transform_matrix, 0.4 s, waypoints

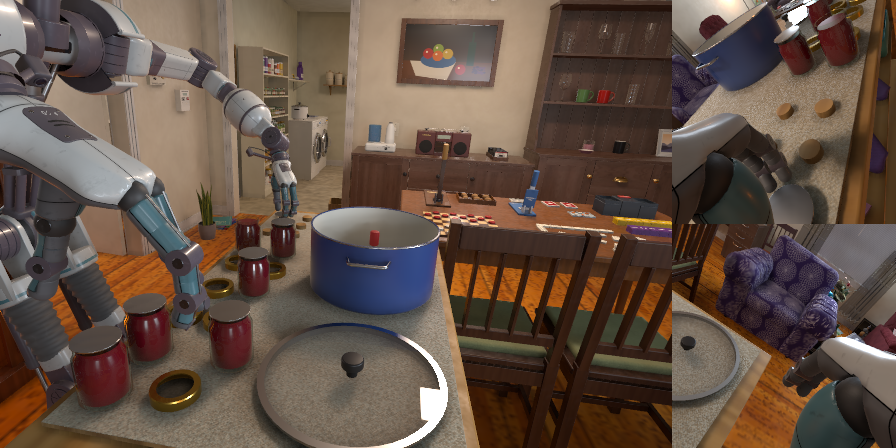R 601 -562 264, 0 0 -100, 100 0 0, 119, tips 21 -14 152, 34 130 154, 9 130 155. L 465 454 41, -1 0 -100, -66 75 1, 61, tips 22 -17 153, 33 -99 154, 9 -98 154. Base. Camera 838 -847 442, -13 94 -32, 99 15 4
right matrix: 0.000 1.000 0.000 0.601 1.000 0.000 0.000 -0.562 0.000 0.000 -1.000 0.264; gripper: 0.119; thumb: 0.021 -0.014 0.152; index: 0.034 0.130 0.154; middle: 0.009 0.130 0.155
left matrix: -0.752 -0.659 -0.013 0.465 -0.659 0.752 -0.004 0.454 0.012 0.005 -1.000 0.041; gripper: 0.061; thumb: 0.022 -0.017 0.153; index: 0.033 -0.099 0.154; middle: 0.009 -0.098 0.154
base: 0.000 0.000 0.000

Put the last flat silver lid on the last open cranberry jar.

right middle: 0.008 0.130 0.155
left matrix: -0.752 -0.659 -0.013 0.466 -0.659 0.752 -0.004 0.454 0.012 0.005 -1.000 0.041; gripper: 0.043; thumb: 0.022 -0.028 0.153; index: 0.033 -0.088 0.154; middle: 0.009 -0.088 0.154
